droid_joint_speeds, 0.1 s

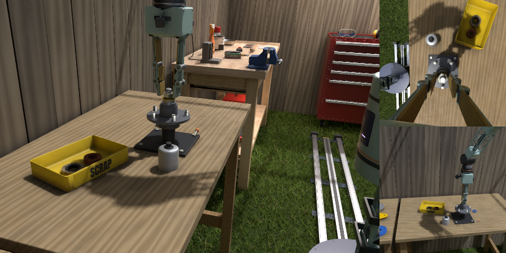R joints -19 41 101 0 38 117, 769 258 186, 0 0 -100, 99 -13 0, 41. Torso joints 229. Base. Camera 423 1234 460, 25 -90 -36, -96 -28 3

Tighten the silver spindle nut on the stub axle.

[0.00, 0.00, 0.00, -0.01, 0.00, -1.53, 0.77, 0.000, 0.000, 0.000, 0.00]
